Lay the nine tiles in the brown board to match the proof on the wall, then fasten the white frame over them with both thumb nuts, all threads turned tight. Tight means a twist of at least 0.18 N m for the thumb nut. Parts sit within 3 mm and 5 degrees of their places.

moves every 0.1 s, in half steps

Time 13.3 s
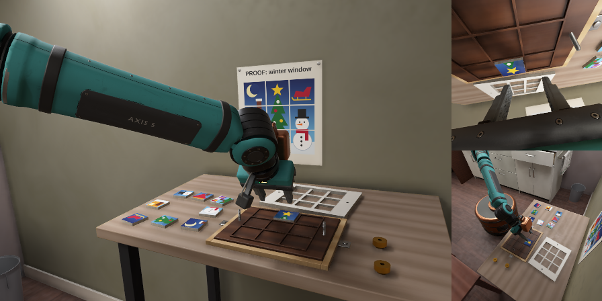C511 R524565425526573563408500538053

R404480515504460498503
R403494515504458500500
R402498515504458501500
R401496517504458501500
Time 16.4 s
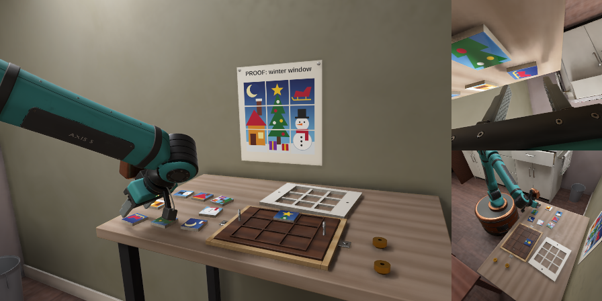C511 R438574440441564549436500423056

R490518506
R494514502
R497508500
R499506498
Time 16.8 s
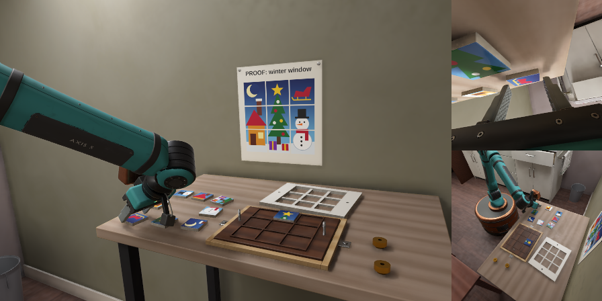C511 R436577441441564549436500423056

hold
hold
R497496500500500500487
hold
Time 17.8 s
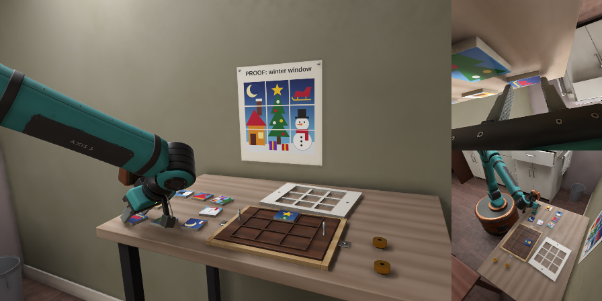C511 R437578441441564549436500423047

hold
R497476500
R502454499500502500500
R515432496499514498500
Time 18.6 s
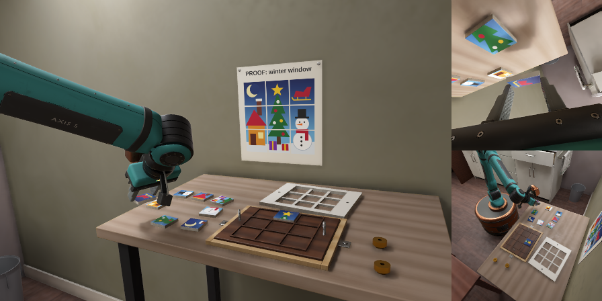C511 R445564440455566560419499441047

R553494491495542496500
R554498488496542495500
R551498488496544495500
R551496487497544496500
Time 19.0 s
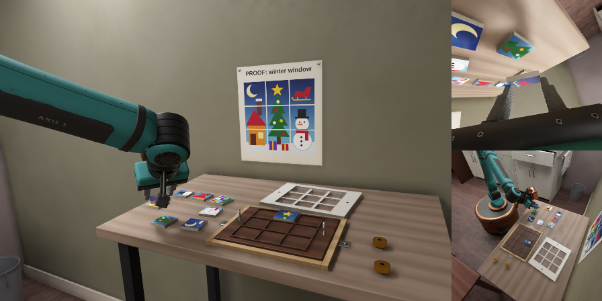C511 R456564438475569568406500466047

R550496488496544498500
R552498488496542499500
R552498488494542499500
R553496487496542497500
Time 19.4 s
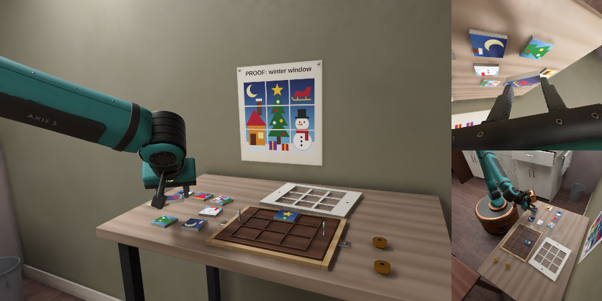C511 R466564435494571570400499493047

R554496487496544498500
R552496488496544498500
R552498488496544500500
R553498488496542498500
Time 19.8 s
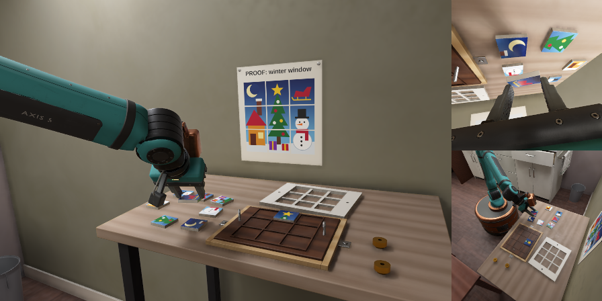C511 R477564433514573567402499522047

R552498486498542498500
R552498486498542499500
R552498487498542501500
R553498487498544501500
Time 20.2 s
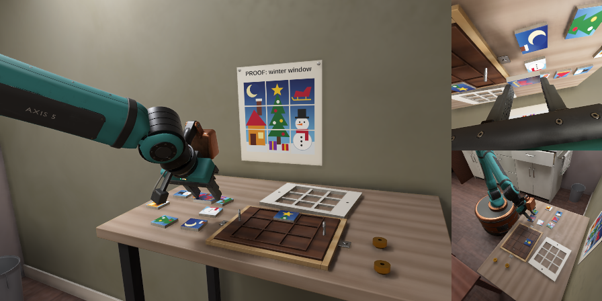C511 R488564431532574560412499548047

R552496488497544499500
R552496486497544499500
R551496486499542498500
R553496486500542500500
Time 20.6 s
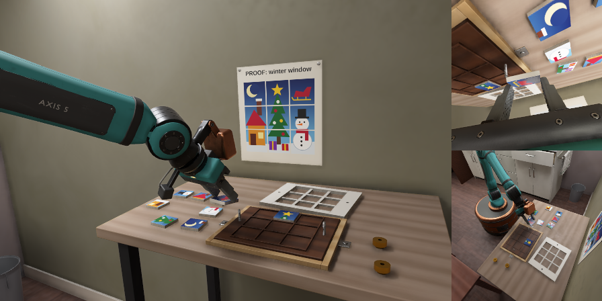C511 R498564428547574548429500571047

R551496485500542500500
R552496486499544499500
R551498485500544497500
R552496485500544497500
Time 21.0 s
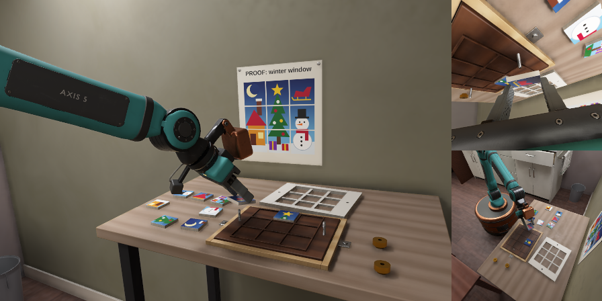C511 R508564426559574532452500588047

R552498482501544498500
R553494484502544496500
R550496484502542496500
R549496485500542494500
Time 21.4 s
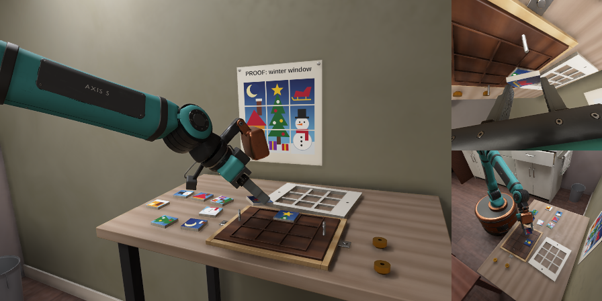C511 R519564423566573515478500598047

R550496484500544494500
R550496485499544494500
R550494486501542494500
R549496484500542492500
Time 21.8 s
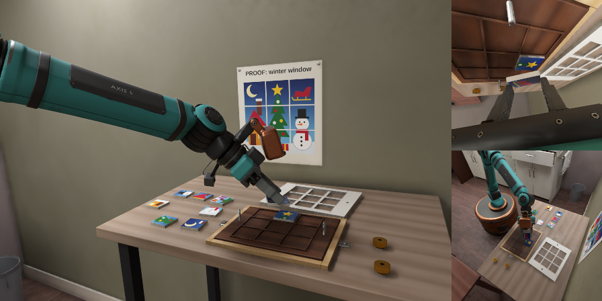C511 R529564420571571496506500600047

R548496483498542492500
R549498485497542492500
R548500486497542492500
R544504487498540492500
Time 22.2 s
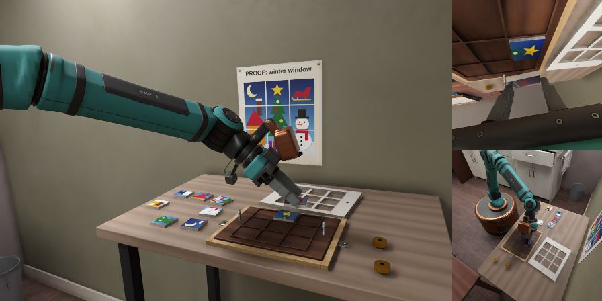C511 R538564417570567475533500594047

R536508489498534492500
R526518490498526494500
R518528492498518496500
R509528496
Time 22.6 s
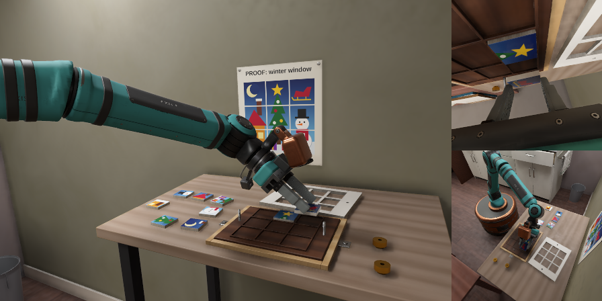C511 R544569416567565464548500588047

R504520498499504498500
hold
hold
R497498499
hold
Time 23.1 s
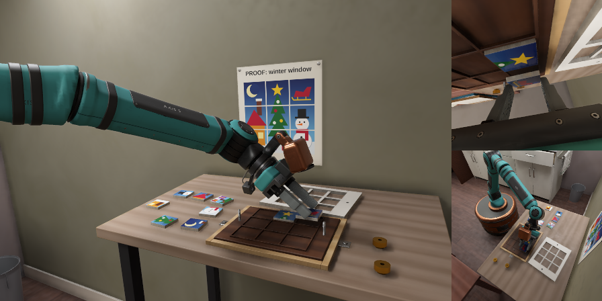C511 R544571416567564463549500587047

hold
R497502499
R497506499
R498510501
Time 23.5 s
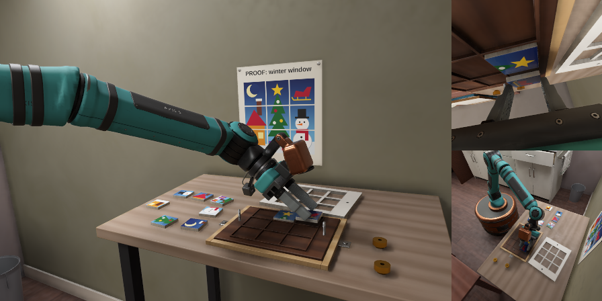C511 R544572416567564463549500587047

R498510501
R497508499
R499504498
hold
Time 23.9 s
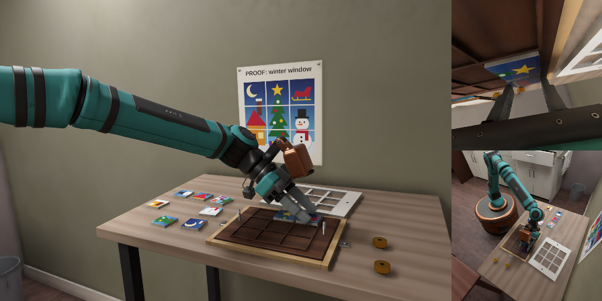C511 R544574416567564463549500587047

R497498499
hold
hold
hold
R499496498500500500510
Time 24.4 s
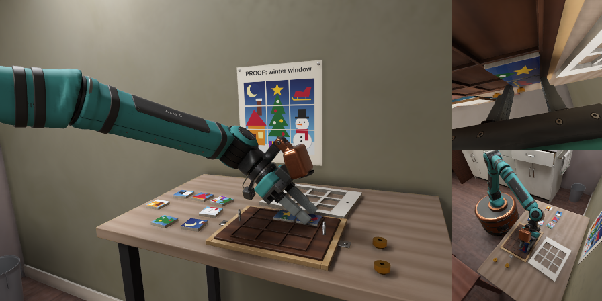C511 R544574416567564463549500587047

R499496498500500500506
hold
hold
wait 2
R496478500
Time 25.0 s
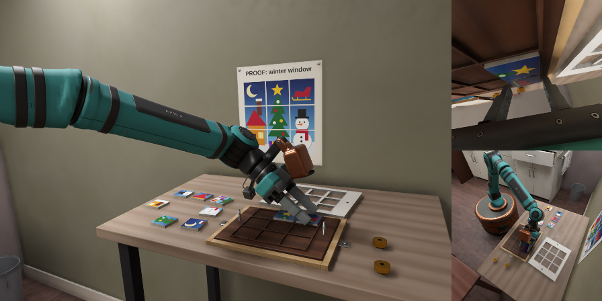C511 R544574416567564463549500587053

R491458505
R472442523500502500500
R449442544500506500500
R431458564499508498500
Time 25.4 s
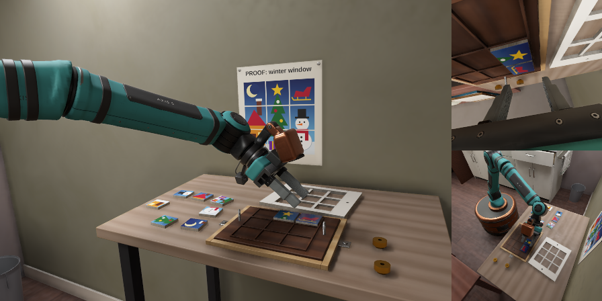C511 R538565421566564461551500586053

R420478574499510498503
R418494577500510500500
R417496578500510500500
R416496576500510500500
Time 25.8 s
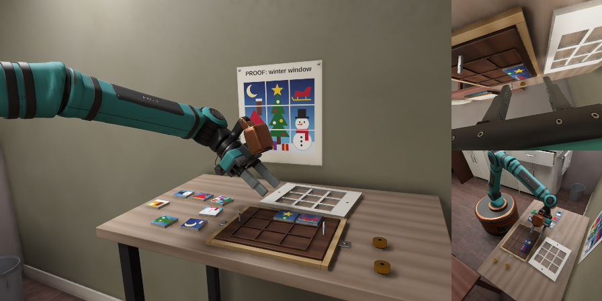C511 R523564436564564457556500583056

R414496577500510500500
R414498576500512500500
R416498578500512500500
R416498578500510500500
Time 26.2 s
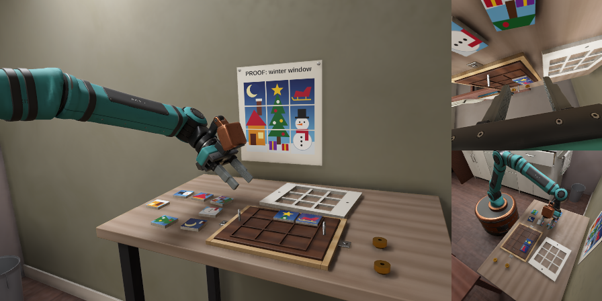C511 R507564451561564452562500578056

R417498575500510500500
R424502569500510500500
R435510559500508500500
R453522543500506500500
